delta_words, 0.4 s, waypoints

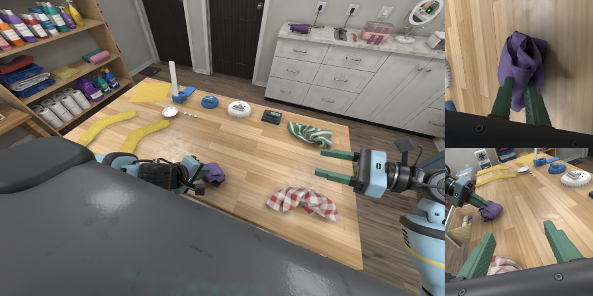R 280 367 236, -80 34 50, 54 2 84, 68. L -65 493 274, 46 74 49, -52 67 -53, 18. Base. Head 22 52. Camera 1384, 0 79 62, 100 0 0

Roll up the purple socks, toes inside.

R right 0 L left 1 up 3 near 1 tipnear 1 tipleft 1 open 8 B500500500
